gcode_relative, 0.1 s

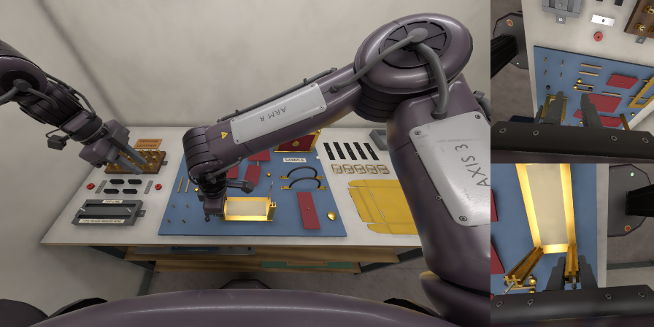R 365 82 87, 0 0 -100, -100 1 0, 19. L 435 302 215, 3 -34 -94, 100 9 0, 27. Base. Head 0 50. Camera 132 3 588, 64 0 -77, 0 -100 0

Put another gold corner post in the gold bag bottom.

T1 G91 G1 X0.0 Y0.0 Z0.0 A0.0 B0.0 C0.0 S26.6
